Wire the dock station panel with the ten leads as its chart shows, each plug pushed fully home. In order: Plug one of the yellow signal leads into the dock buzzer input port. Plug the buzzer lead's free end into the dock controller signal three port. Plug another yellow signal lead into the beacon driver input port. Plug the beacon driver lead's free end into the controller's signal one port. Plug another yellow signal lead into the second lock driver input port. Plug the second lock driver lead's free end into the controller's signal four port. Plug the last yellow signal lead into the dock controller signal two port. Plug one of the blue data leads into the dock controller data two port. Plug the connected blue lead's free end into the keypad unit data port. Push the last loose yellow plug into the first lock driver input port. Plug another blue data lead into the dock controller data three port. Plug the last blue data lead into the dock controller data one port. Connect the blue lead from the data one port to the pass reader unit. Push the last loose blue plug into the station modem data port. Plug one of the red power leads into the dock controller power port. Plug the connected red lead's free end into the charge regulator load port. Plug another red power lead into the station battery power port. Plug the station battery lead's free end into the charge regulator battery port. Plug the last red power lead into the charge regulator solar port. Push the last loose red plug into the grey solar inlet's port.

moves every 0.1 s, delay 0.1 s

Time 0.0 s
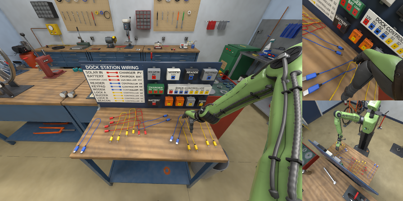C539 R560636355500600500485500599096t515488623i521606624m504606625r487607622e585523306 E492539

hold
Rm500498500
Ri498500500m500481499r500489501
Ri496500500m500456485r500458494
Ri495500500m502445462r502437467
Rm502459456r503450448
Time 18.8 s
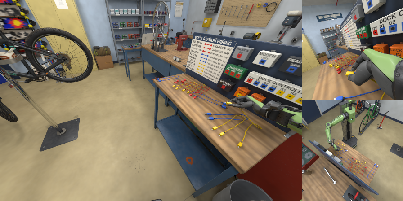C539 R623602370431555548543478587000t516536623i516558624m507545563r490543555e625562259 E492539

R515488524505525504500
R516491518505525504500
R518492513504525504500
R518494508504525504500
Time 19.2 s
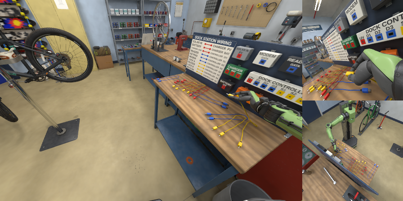C539 R631597380451547574573475564000t516536623i516558624m507545563r490543555e625566259 E492539

R518496503503525504500t505535481i508465479
R518497498502525504500t505536480i508464478
R518499493502525504500t504530485i507469483m500500499
R517501488501525504500t503524490i505475488
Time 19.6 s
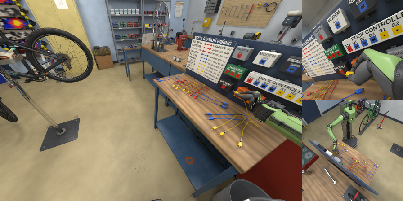C539 R640594382479541589593479531001t516536623i516558624m507545563r490543555e624570259 E492539

R515503484501524504500t503525489
R514505480500524504500t504529486i506471484
R512508476499525504500t504533483i507467481m500500501
R510508473498525504500t505537480i508464478
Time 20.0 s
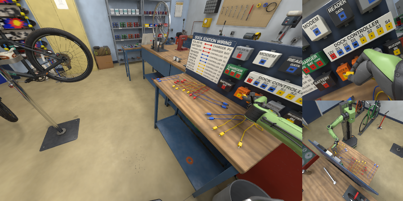C539 R648596374511540591599485495001t516536623i516558624m507545562r490543555e623575259 E492539

R507509471498523504500t505538478i508463476
R504507474498519503500
R502505480498513502500
R501503490499507501500
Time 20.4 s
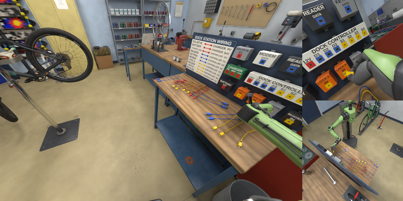C539 R652600362535544582593490466000t516536623i516558624m507545563r490543555e621581259 E492539

R501501497t505535481i508464478
Rt504528487i506470484m500500499r500501499
Rt502521492i504477490m500501498
Rt502516494i503482492m500501499
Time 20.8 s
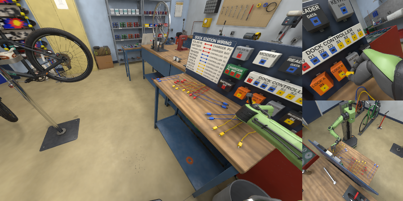C539 R652601361538545581592490462001t516536623i516558624m507545562r490544555e621582259 E492539

hold
Rm500499501r500499501
hold
B499500502
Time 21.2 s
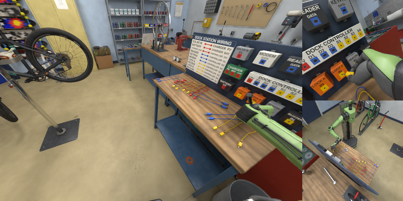C539 R652601361538545581592490462002t516535624i516558624m507545562r490543555e621582259 E492539

B494500513
B485500530
B478499545
R498498498500500500500 B475499551
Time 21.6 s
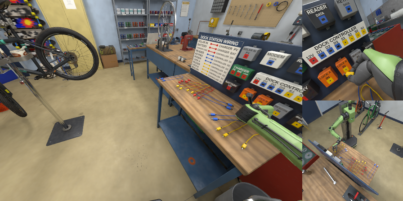C539 R652601361538545581592490462002t516535624i516558624m507545562r490543556e621582258 E492539

R498499500 B478499545
B485500529
R501501501 B494500512
R502501500
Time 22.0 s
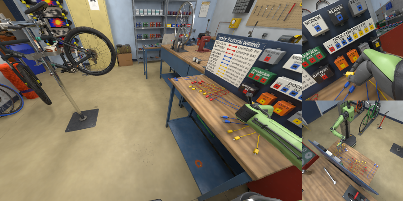C539 R652600361538545581592490462002t516535624i516558624m507545562r490543556e621583260 E492539

hold
hold
hold
hold
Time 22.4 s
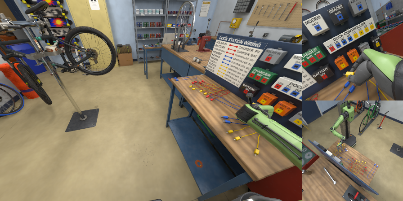C539 R652601361538545581592490462002t516535624i516558624m507545562r490543556e621582259 E492539

hold
hold
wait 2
R507502494499505501500
R516504487498512502500
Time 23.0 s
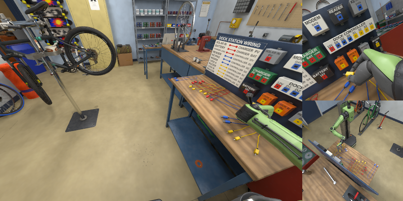C539 R653601360539545580592490461002t516535624i516558624m507545562r490543556e621582259 E492539

R525504479498518502500
R532503472498521502500
R533502468498523502500t502520492i504481491
R531502466498523502500
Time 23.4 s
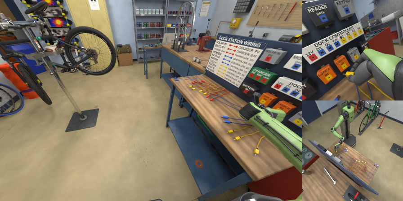C539 R665602350558549565578491438002t516535624i516558624m507545562r490543556e620585261 E492539

R527502464498524502500t503524490i504477489
R525502463498524503500
R523503462497523503500t506524490
R522504461497523504500t507529487i505474487
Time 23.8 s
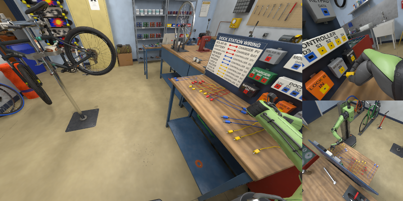C539 R678604334574554540552492415001t514535623i516557624m507545562r490543556e619586264 E492539

R524506461498523505500t507533484i506470484
R525508464498520506500t506536481i507467481
R523508473499514505500t507540477i508464477
R518506485500507503500
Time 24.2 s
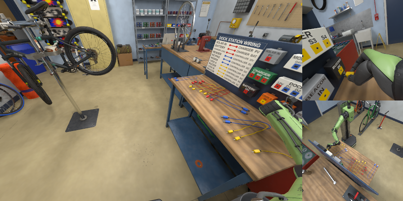C539 R689607317578561514524492403001t515535623i516557624m507545562r490543556e618585267 E492539

R510503494t507539478
R502501498500501500500t507536480i508465479
Rt506529486i506472485r500501499
R500500500500500500500t505522491i504479490m500501499
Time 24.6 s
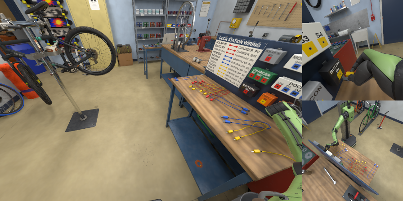C539 R693609314577563511520493402001t515536623i516558624m507545562r490543556e617585269 E492539

Rt503517494i503483493
hold
R499499500m500500501
hold
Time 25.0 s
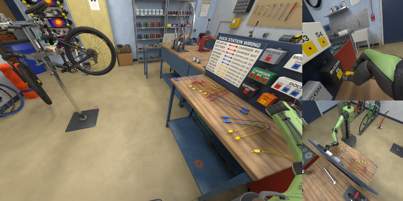C539 R693609314577563512521493402002t517534624i516558624m507546561r490544555e617585269 E492539

hold
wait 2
R503499501502501503500
R506499502503501505500r500499501
R506500502503501503500
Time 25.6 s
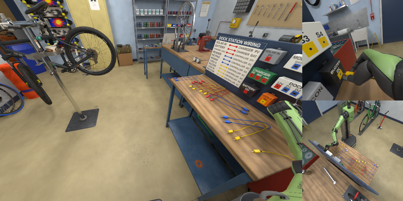C539 R694609314575565512520495402002t517534624i516558624m507546562r490544555e617584270 E492539

R505500501502500501500
R504499501502500501500
R504499501
R503500501501500500500
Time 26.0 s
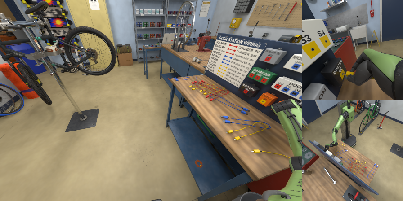C539 R696609315574566514520499402002t516535624i516558624m507546562r490543556e617583272 E492539

R504500501501500500500t502523491i504479491
R504501501t503527488i505475488
Rt504531486i506471485
Rt505534483i507468482
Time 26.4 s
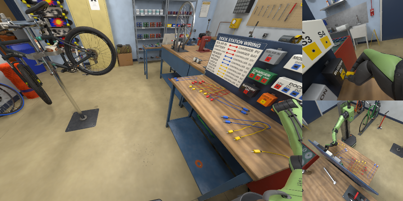C539 R696608315573566515520500402002t515535623i516558624m507546562r490543556e617583272 E492539

Rt506537479i508465478
Rt506537480i508465479
R501502500t505533483i507468482
R499502500498500499500t504530485i506470484
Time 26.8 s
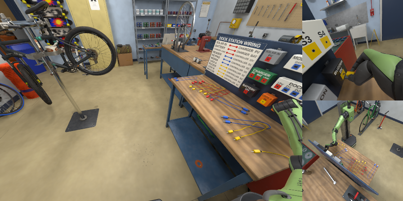C539 R696608315574566515519500402001t516536623i516558624m507546562r490543556e617583272 E492539

R496501499497500499500t504528487i506472486
R493500499497500499500t504525489i505475488
R492499499497500499500t502517494i503483493r500501499
R494499499t501510497i502489496m500500499
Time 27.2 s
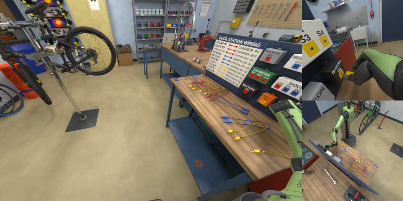C539 R694609315574566512520496402002t516536623i516558624m507546562r490543556e617584271 E492539

R497500499t501510497
Ri502490497m500499500
Rr500499501
R499499500500500500500
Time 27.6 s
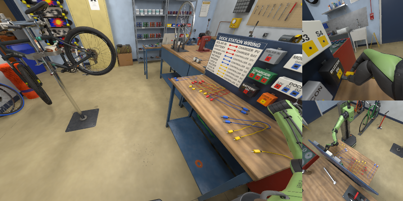C539 R693609314575566511519495402003t516534624i516558625m507545562r490544555e617584270 E492539

hold
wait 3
R502499501501500500500t501512496i501487495m500500501
R504498503503500501500t502517494i503483493
R505499503503500501500t502518493i503482492
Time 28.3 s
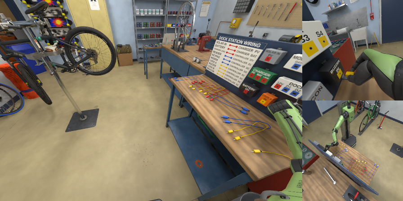C539 R693609315575566512519495402002t516535624i516559625m507545562r490543556e617584270 E492539

R505500502503500500500t502519493i503481492
R504500501502500500500
R503499501
R503499501501500500500
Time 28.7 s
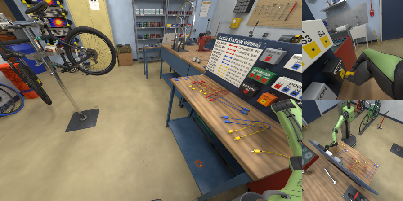C539 R695609316574566514519500402002t516535624i516558624m507545563r490543556e617583272 E492539

R503499501501500500500
hold
hold
R501500499501501500500t503526489i505476488
